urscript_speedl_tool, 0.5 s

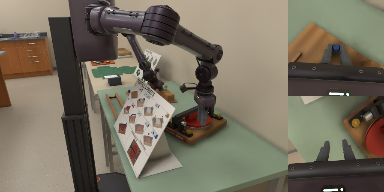R 234 429 789, -1 100 0, -8 0 100, 31. L 122 551 1515, 48 71 52, 74 0 -68, 18. Base. Camera 1396, -1 37 93, 100 2 0

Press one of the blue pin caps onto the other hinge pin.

speedl(in_tool([0.002, 0.000, -0.059, 0.00, 0.00, 0.00]), a=5) # right
rq_move(184) # right
speedl(in_tool([0.073, 0.001, -0.073, 0.00, 0.00, 0.00]), a=5) # left
rq_move(255) # left
set_base([0.000, 0.000, 0.000])
